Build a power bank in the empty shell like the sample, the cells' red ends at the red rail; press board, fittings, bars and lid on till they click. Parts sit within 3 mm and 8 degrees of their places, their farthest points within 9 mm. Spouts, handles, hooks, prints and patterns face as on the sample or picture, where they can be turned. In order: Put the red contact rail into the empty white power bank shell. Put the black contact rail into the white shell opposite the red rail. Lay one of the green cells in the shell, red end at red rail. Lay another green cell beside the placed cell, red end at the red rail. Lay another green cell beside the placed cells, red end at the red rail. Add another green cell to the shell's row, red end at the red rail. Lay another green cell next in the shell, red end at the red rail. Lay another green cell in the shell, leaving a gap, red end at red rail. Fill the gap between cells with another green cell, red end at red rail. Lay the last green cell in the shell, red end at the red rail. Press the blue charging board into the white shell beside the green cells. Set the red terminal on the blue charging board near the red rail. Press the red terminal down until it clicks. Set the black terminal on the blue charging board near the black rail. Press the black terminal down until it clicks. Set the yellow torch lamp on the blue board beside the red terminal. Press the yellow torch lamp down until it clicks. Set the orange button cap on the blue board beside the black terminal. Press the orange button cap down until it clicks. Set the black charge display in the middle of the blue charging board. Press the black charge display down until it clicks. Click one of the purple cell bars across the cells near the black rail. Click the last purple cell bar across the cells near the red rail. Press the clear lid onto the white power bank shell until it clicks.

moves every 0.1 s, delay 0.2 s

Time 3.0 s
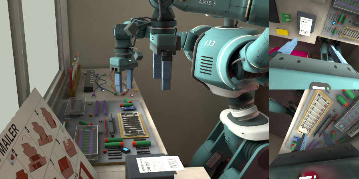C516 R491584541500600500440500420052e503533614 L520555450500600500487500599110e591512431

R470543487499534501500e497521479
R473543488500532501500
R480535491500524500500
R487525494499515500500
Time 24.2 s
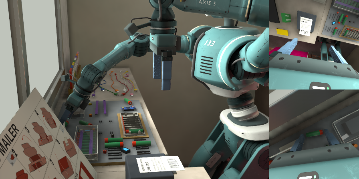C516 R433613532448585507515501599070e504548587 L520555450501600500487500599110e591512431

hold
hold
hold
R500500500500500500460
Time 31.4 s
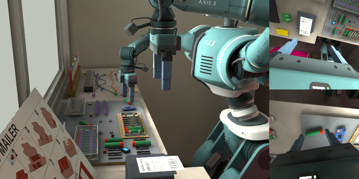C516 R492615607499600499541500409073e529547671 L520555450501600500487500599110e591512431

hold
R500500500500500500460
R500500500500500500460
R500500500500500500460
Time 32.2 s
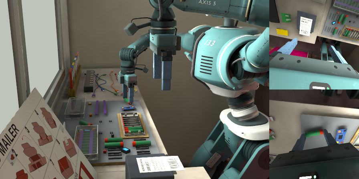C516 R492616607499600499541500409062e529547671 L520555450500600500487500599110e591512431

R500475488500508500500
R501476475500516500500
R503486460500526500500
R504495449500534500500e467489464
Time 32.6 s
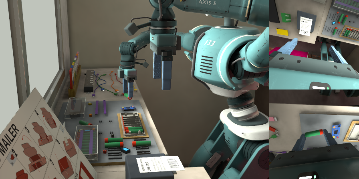C516 R492609605499600499537499407062e529545671 L520555450500600500487500599110e591512431

R504500443500538499500e465490458
R504500442500538500500e467492453
R505500442499538500500e471495451
R505500443499539500500e476494451
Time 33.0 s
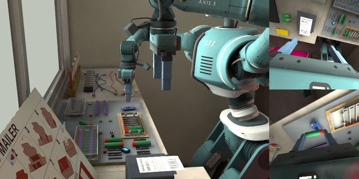C516 R494605583500600500485500401062e516540656 L520555450501600500487500599110e591512431

R504500443499539500500
R504500443500539501500
R504500443500539501500
R504500444499538500500
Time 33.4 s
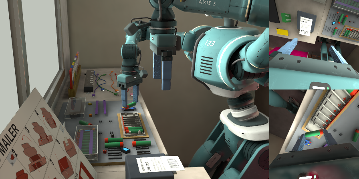C516 R496605558500600500435500424062e505538634 L520555450501600500487500599110e591512431

R505503446499536500500
R504506450499534500500
R503508463500526501500
R502508477500516501500
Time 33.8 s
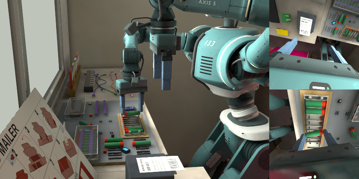C516 R498606538500600500407500462062e502538611 L520555450501600500487500599110e591512431

R500505490499508500500
hold
hold
hold
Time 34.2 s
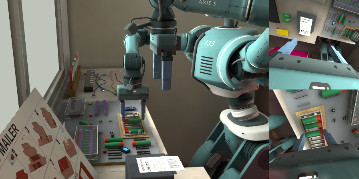C516 R499609526500600499401500489062e502540600 L520555450501600500487500599110e591512431

R500503500
R500507500
R500509500
R500509500e500501498
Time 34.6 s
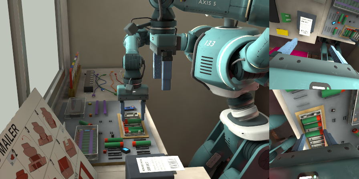C516 R499610526500600499401500489062e502540600 L520555450500600500487500599110e591512431

R500508500
R500506500
R501504500
R501502500
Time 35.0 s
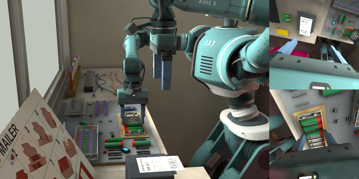C516 R499613526500600499401500489062e502541599 L520555450500600500487500599110e591512431

hold
hold
hold
R500500500500500500510
R499500500500500500508
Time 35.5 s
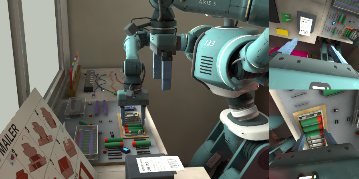C516 R499614526500600499401500489062e502542599 L520555450501600500487500599110e591512431

hold
R500500500
R501496500
R500488500
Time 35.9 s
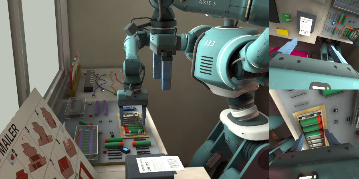C516 R499614526500600499401500489070e502542599 L520555450501600500487500599110e591512431

R499481506500501500500
R498480518500503500500
R496483532500507500500
R495486546500510500500
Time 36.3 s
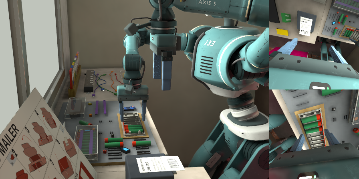C516 R499609528500600499401500490070e502540600 L520555449500600500487500599110e591512431

R494489555500511500500
R494491557500511500500
R494492557501512500500
R494492557501512500500e517493552
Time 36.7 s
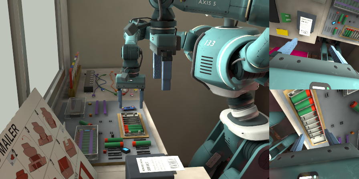C516 R497603545499600499400499502070e502535619 L520555450500600500487500599110e591512431

R494493557501512499500e521494552
R494493557500512499500
R493493557500511500500
R493493557501511500500
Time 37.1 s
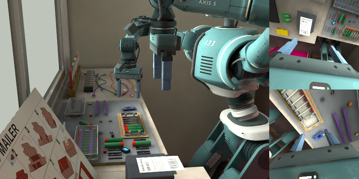C516 R494600572500600499402500522070e509533641 L520555450500600501487500599110e591512431

R494493557501512500500
R494494557501512500500
R494495557501511500500e535505534
R494494557500511500500
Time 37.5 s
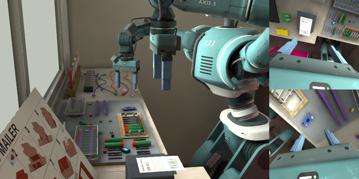C516 R491597596499600499407500538070e521535662 L520555450500600501487500599110e591512431

R494494557500512499500
R494494557501512499500
R493494555501511500500
R494495552501511500500
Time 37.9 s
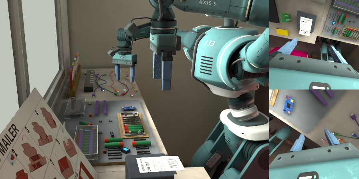C516 R488595617499600498414500551070e536539675 L520555450500600501487500599110e591512431

R496496544501509500500
R497497530501506500500
R498498516500503500500
R499499506
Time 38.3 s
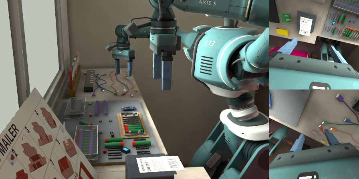C516 R486593640499600499424500565070e547543682 L520555450500600500487500599110e591512431

hold
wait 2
L500500499
L501501497501499501500
L501503494501498502500
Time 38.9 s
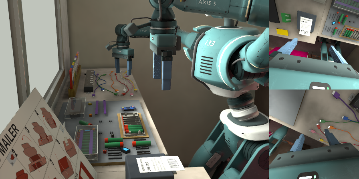C516 R485592643500600499425500566070e549544683 L520555450500600500487500599110e591512431

R500500500 L501505491502497503500e508508495
L502507489502495503500e510510495
L502509487503494504500e511514493
L502511486504494505500e512520491
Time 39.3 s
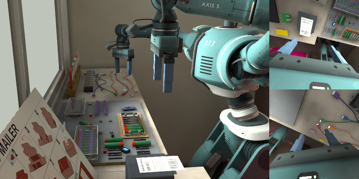C516 R485592643500600499425500566070e549544683 L520557447498600502485498599110e593515429

L500514486505495505500e512523490
L499518487505495505500e511525491
L497520489506495506500e509529491
L494522494507495507500e507533491
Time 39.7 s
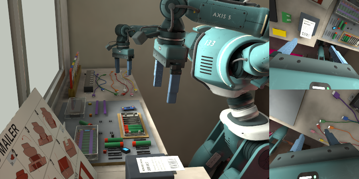C516 R485592643500600499425500566070e549544683 L521561442491599507477491597110e598523426

L490525499507497507500e502537491
L486526504507498506500e496539492
L481526511507500506500e490540493
L477525519507500506500
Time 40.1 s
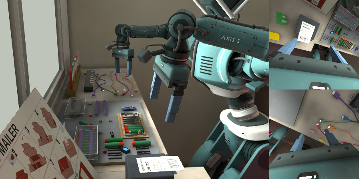C516 R485592643500600499425500566070e549544683 L519570439482597515472481594110e601537422

Re500500499 L475523525508498505500e479536498
L475522529510493500500e475530500
L476518532512486494500e467526503
L479516533513480487500e463523505
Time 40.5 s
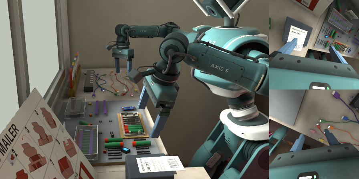C516 R485592643499600499425500566070e549544683 L510581445474593525474469591110e595554420

L482513532512477484500e465514506
L484510532509476483500e464509508
L485507532505477483500e462505510
L485505531502478483500e462500511
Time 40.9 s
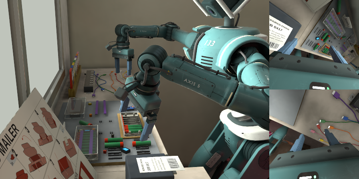C516 R485592643500600499425500566070e549544683 L500589460479591535446459573110e580563422

L486502530500478484500e464496512
L488500528497479485500e466493513
L489499526495480487500e467488514
R500501500 L490497523493480489500e470485514
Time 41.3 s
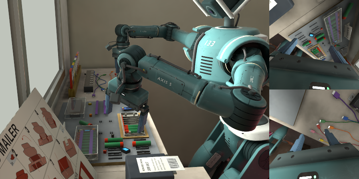C516 R485592643500600499425500566070e549544683 L493591473490594534417474549110e564564426

L491495520492481491500e472484515
L492494517491482493500e475483515
L493495514490483495500e480483513
L494494511490484497500e482483512
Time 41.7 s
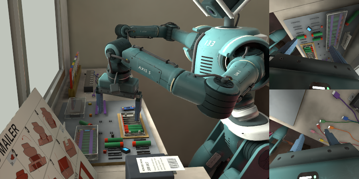C516 R485592643500600499425500566070e549544683 L488590483499597523403493524110e551558432

L495494508491486498500e486483512
Re501497500 L495494506492488498500e489485510
L496495504494490499500e492488508
L497496503495492500500e493490507
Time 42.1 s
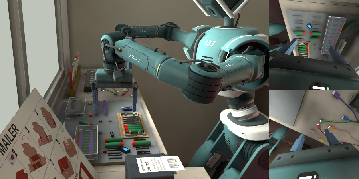C516 R485592643500600499425500566070e549545683 L486587488501600508400500502110e543550437

L498497502496494500500e495494505
hold
L500500500499499500500
hold
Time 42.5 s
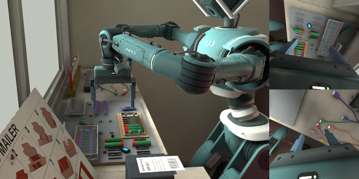C516 R485592643499600499425500566070e549543683 L484586489501600501401501490110e539546441

hold
L500509501500500500462
L500520501
L500533500
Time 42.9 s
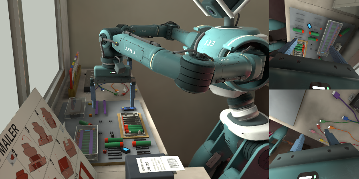C516 R485592643500600499425500566070e549543683 L484585489501600499401501488110e539546441

L500541500
L500544500e503516497
L500543500500500501500e503515498
Re500501500 L500534500e502513499
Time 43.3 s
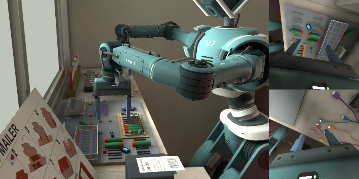C516 R485592643500600499425500566070e549543683 L484598489501600499401501488079e540552440

L500524501e501510500
L500514501e500505500
L500506500
hold
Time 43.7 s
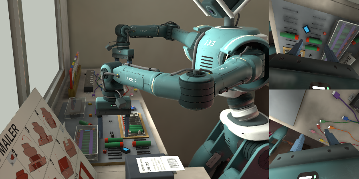C516 R485592643500600499425500566070e549543683 L484613489501600499401500488072e540557440

L500499500
hold
hold
L500505500
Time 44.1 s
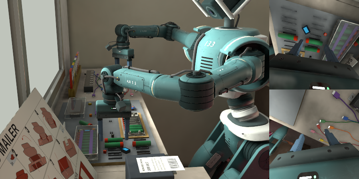C516 R485592643500600499425500566070e549544683 L484614489500600499401500488072e540557440

L500509500
L500510500
L500506500
L500503500
hold
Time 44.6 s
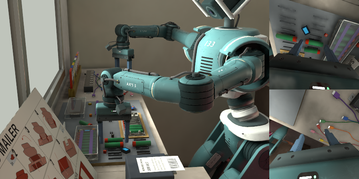C516 R485592643500600499425500566070e549544683 L484617489500600499401500488072e540559440

hold
hold
L500500500500500499460
L500500500500500499460
L500500500500500500460
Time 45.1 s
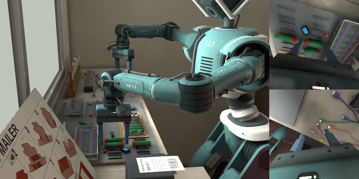C516 R485592643500600499425500566070e549544683 L484618489500600499401500488072e540559440

L500500500500500500490
L500500500500500500490
L500500500500500500490
L500494500
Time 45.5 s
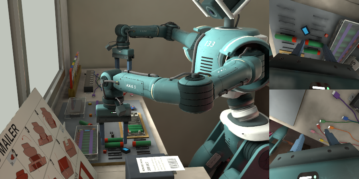C516 R485592643500600499425500566070e549544683 L484618489501600499401501488061e540559440

L500485500
L501477503500505500500
L502475507500515500500
L504480513500528500500
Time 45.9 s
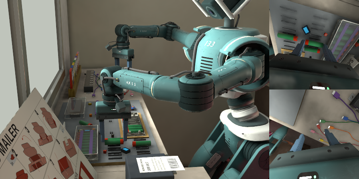C516 R485592643500600499425500566070e549544683 L484615489501600499401501488061e540558440

L507490518500539500500
L508498521500546500500e492497508
L508501523500549500500e492497508
L508500523500549500500
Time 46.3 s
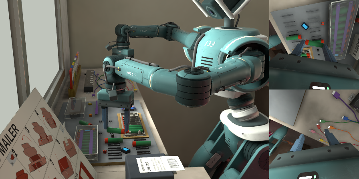C516 R485592643500600499425500566070e549544683 L487607496501600499406501533061e539555441

L509500523500549499500
L508500522500549499500
L508500522500549500500
L508500522500549500500e491499511
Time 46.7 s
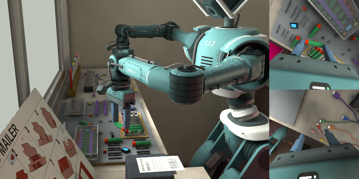C516 R485592643500600499425500566070e549544683 L489607504501600499443501582061e535555445

L508500523500549500500e491497511
L508500523500549500500e490497513
L509500522500549500500e491500513
L508499522500550500500e491500513
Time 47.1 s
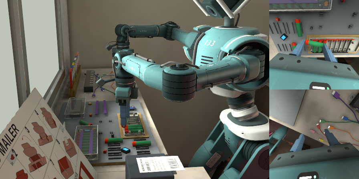C516 R485592643500600499425500566070e549543683 L493607515500600499521501598061e531555450

L508500522500549500500e491499514
L508503522500548499500e491500514
L507504521500546500500
L506508517500538500500
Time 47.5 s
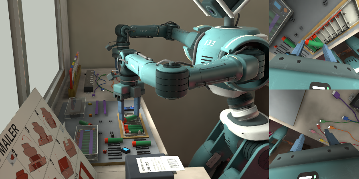C516 R485592643500600499425500566070e549543683 L496607524500600499580501560061e527555455

L505508512500527500500
L502506507500515500500
L501503503
hold
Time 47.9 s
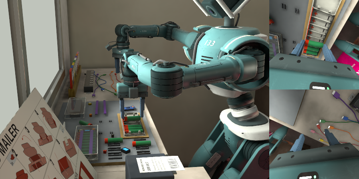C516 R485592643500600499425500566070e549543683 L498610531500600499598500517061e524556460

hold
L500500499500500500500
hold
L500500500
L500502500
L500505500
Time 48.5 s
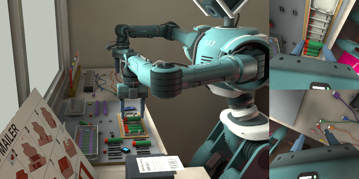C516 R485592643500600499425500566070e549543683 L499611531500600499599500512061e524556461

L500507500
L500508500
L500508500
L500507500
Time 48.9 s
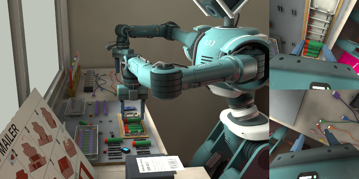C516 R485592643500600499425500566070e549543683 L499613531500600499599500512061e524557461

L500505500
L500504500
hold
hold
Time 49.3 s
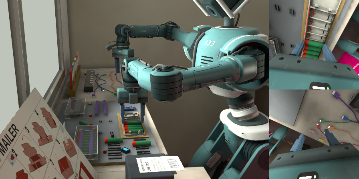C516 R485592643500600499425500566070e549543683 L499615531500600499599500512061e524559461

hold
L500500500500500500511
hold
hold
hold
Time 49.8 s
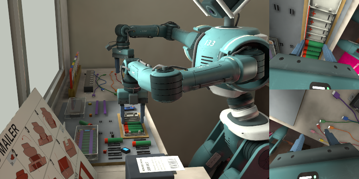C516 R485592643500600499425500566070e549543683 L499616531500600499599500512061e524559461

L500497500
L500492500
L498488495
L494487487
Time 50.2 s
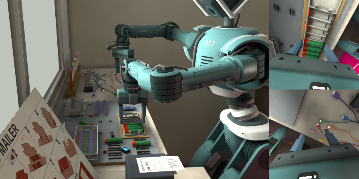C516 R485592643500600499425500566070e549543683 L499616531500600499599500512072e524559461

L488490476
L483495466
L480499460
L479500458e515495478
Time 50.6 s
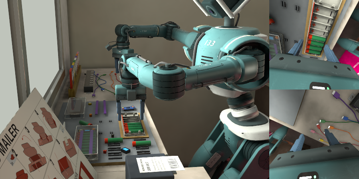C516 R485592643500600499425500566070e549543683 L496611526500600499599500512072e526556457

L480502459
L481505461
L484508468
L489509478
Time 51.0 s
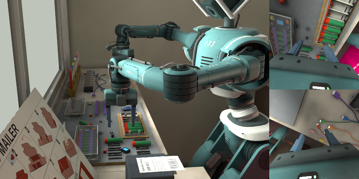C516 R485592643500600499425501566070e549544683 L488611509501600499599500512072e532555448

L494507488
L498503495
hold
hold
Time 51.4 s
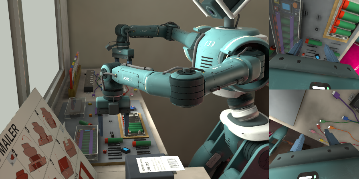C516 R485592643500600499425500566070e549544683 L483614498501600499599499512072e535557444

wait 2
L500505500
L500509500500501500500
L500509500
L499506501
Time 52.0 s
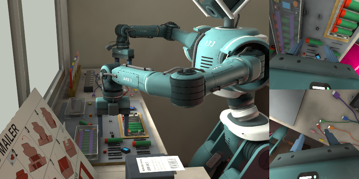C516 R485592643500600499425500566070e549544683 L483615498500600499599500512072e535557444

hold
L500501500
hold
hold
